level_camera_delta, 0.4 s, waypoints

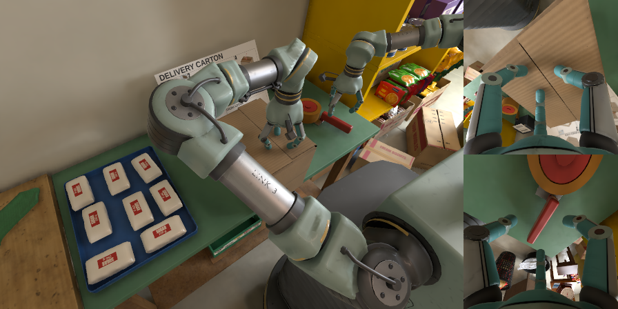R 399 631 735, 0 100 0, 75 0 67, 82, tips 0 -50 146, 42 24 146, -42 24 146. L 122 515 464, 0 100 0, -86 0 -51, 50, tips 0 34 147, 28 -16 147, -28 -17 146. Base. Camera 733, -1 78 63, 100 2 0

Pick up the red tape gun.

R502556500500497500506t500498500i503502500m497502500 L499505499500500500505t500501501i503497501m498500501 B500500500
